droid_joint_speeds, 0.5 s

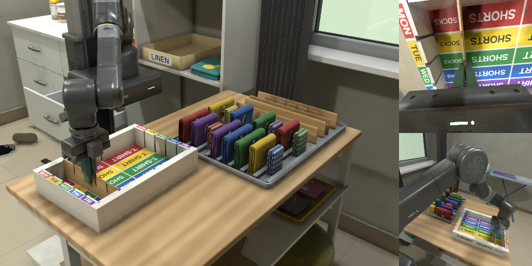R joints 39 66 53 0 60 -43, 530 -473 61, 0 0 -100, -6 100 0, 3. Torso joints 471. Base. Camera 1324 -944 638, -59 66 -45, 74 67 1

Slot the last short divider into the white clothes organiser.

[0.00, 0.00, 0.00, 0.00, 0.00, 0.00, 0.84, 0.000, 0.000, 0.000, 0.000]
